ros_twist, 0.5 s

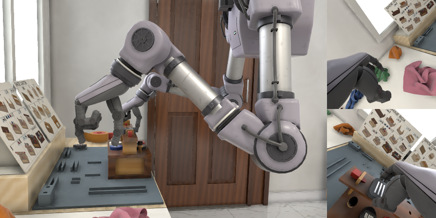R 452 -364 192, -1 1 -100, 96 26 -1, 45, tips 15 14 124, 23 73 124, 5 73 124, -12 43 56, -28 40 51. L 380 299 293, 0 0 -100, -100 0 0, 38, tips 15 -10 124, 24 -82 125, 5 -44 74, -11 -40 66, -27 -38 59. Base. Camera 182 959 438, 9 -99 -12, -100 -10 2

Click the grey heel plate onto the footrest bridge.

right_twist: {linear: {x: 0.001, y: 0.000, z: 0.028}, angular: {x: 0.00, y: 0.00, z: 0.00}}
right_gripper: {position: 0.030}
right_thumb: {thumb_x: 0.000, thumb_y: 0.000, thumb_z: 0.000}
right_index: {index_x: 0.000, index_y: 0.000, index_z: 0.000}
right_middle: {middle_x: 0.000, middle_y: 0.000, middle_z: 0.000}
right_ring: {ring_x: 0.000, ring_y: 0.000, ring_z: 0.000}
right_little: {little_x: 0.000, little_y: 0.000, little_z: 0.000}
left_twist: {linear: {x: 0.000, y: 0.000, z: 0.000}, angular: {x: 0.00, y: 0.00, z: 0.00}}
left_gripper: {position: 0.038}
left_thumb: {thumb_x: 0.000, thumb_y: 0.000, thumb_z: 0.000}
left_index: {index_x: 0.000, index_y: 0.000, index_z: 0.000}
left_middle: {middle_x: 0.000, middle_y: 0.000, middle_z: 0.000}
left_ring: {ring_x: 0.000, ring_y: 0.000, ring_z: 0.000}
left_little: {little_x: 0.000, little_y: 0.000, little_z: 0.000}
cmd_vel: {linear: {x: 0.000, y: 0.000}, angular: {z: 0.000}}
